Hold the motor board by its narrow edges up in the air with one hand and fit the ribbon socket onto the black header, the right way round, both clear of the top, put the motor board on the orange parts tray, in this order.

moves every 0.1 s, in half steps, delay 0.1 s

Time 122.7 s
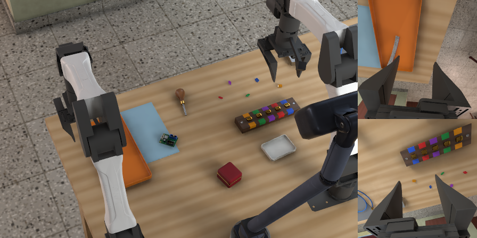C551 R587817544501600497407500463075 L449819490501600498407500464075

hold
L510500502500512500500
L525502508500532500500
L544506512500554500500
L564508515500574500500
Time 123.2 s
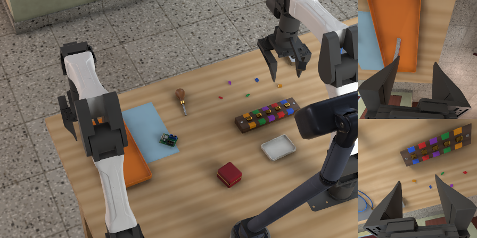C551 R587817544501600497407500463075 L450819491501600498404501471075

L572508519502586500500
L573506521502592499500
L573504521502594499500
L573504521502594500500
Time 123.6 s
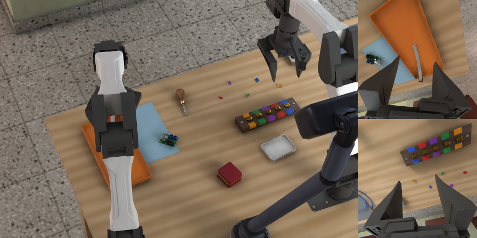C551 R587817544501600497407500463075 L465821495501600498405502531075

L573506521502594500500
L575506521502594500500
L573506521502594500500
L575508521502594499500
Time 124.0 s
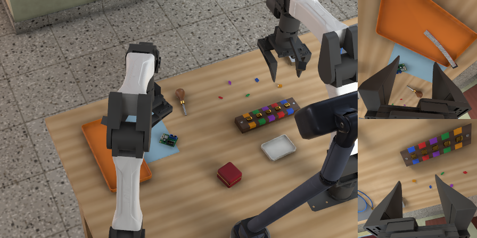C551 R587817544501600497407500463075 L479823499500600498440502580075

L575516521502594499500
L575526521502594500500
L572534517502588500500
L569540514500582500500
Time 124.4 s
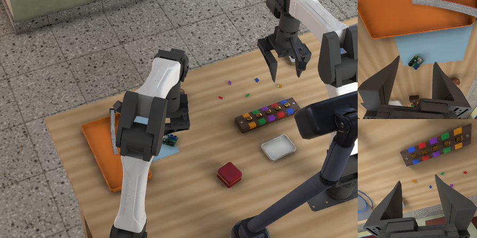C551 R587817544501600497407500463075 L493826503500600500498500600075

L551536510500564500500
L534526506500544502500
L520514503498524501500
L510508500
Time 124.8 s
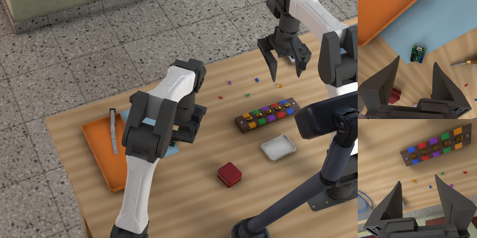C551 R587817544501600497407500463075 L502832505500600500535500594075

hold
hold
L504514501500500500479
L504526501
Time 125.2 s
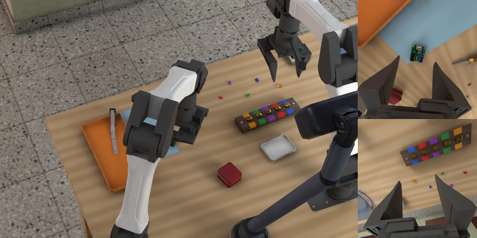C551 R587817544501600497407500463075 L503832505500600499537501593073

L502534500498498501500
L502536500
L502536499
L500532498
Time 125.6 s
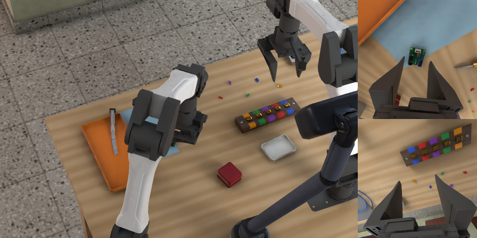C551 R587817544501600497407500463075 L503838505500600499536501593054

L500528498
L502522499
L500516498
hold
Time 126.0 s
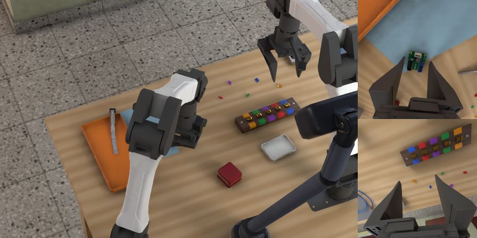C551 R587817544501600497407500463075 L503842505500600499536501593054

hold
L500508498498500501476
hold
L502508500500500500500
L498508491498498501492
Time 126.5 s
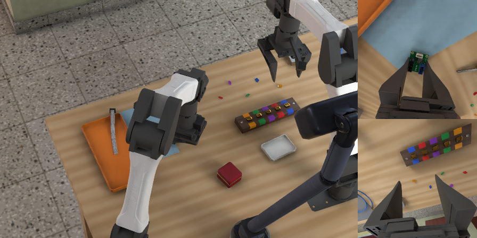C551 R587817544501600497407500463075 L503841506500600500537500593034

R492496492499500506489 L498502489
R476488478494500519500 L494488490
R460480460490500533500 L498468491496496499504
R441472445487498546500 L506446493500496492500
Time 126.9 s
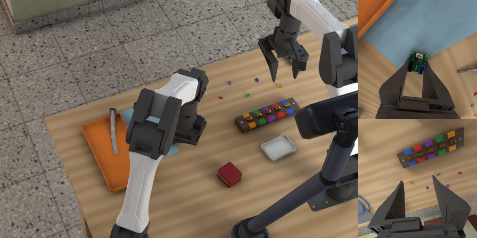C551 R584816542493600494407492463064 L503841505500600499536501593034

R435466436483500554500 L513432497505492481500
R427462432482498560500 L518428494506486466500
R429462432482498560500 L523432489506482454500
R427462432484498562500 L526436485506480448500
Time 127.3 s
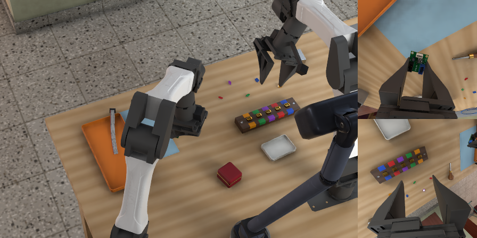C551 R571810530460590484417457466064 L506830504515599500531495595034

R429460432484500562500 L529438482505480444500
R429458432484500560500 L531440482505480444500
R431458433485498558500 L531440482505480444500
R431458433485498558500 L531438482505478444500
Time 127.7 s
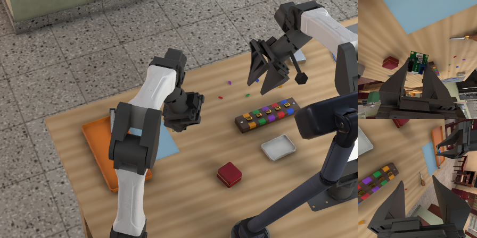C551 R558802517429565475440425473064 L511818501548587508514484598034

R436460438485498556500 L528436484505478444500
R444464442484498550500 L528436484505478442500
R454468448486498542500 L526436484507480444500
R463474457488498534500 L526438484507480444500
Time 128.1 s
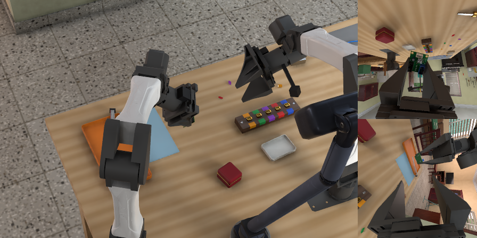C551 R546796507411535470470407481064 L517807498575564519493479598034

R472478463491496529500 L524440483506480446500
R477482468492496525500 L524442483504482446500
R480484471493498521500 L522444483503484451500
R482482473494498519500 L520450484504486456500
